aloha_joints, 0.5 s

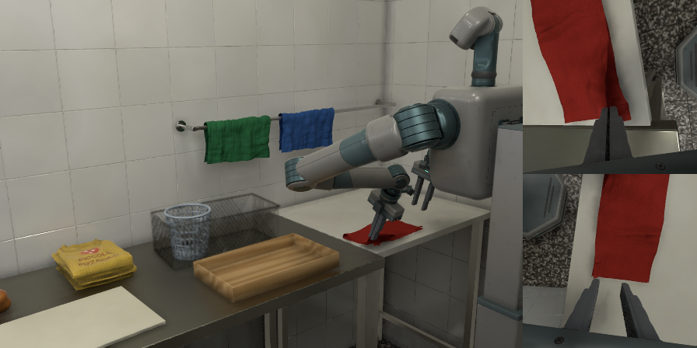R joints 42 54 -60 135 50 -93 -27, 473 -258 100, 26 3 -97, 96 10 26, 36. L joints 66 17 -106 127 36 -96 25, 440 19 42, 39 0 -92, -92 -2 -39, 2. Torso joints 885. Base. Camera -841 1286 710, 83 -51 -24, -53 -85 -2
[1.143, 0.300, -1.852, 2.215, 0.633, -1.680, 0.429, 0.01, 0.731, 0.944, -1.045, 2.352, 0.864, -1.631, -0.468, 0.28, 0.885, 0.000, 0.000, 0.000]

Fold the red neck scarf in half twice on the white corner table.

[1.125, 0.235, -2.094, 2.296, 0.142, -1.885, 0.532, 0.00, 0.732, 0.943, -1.045, 2.352, 0.865, -1.632, -0.468, 0.28, 0.885, 0.000, 0.000, 0.000]
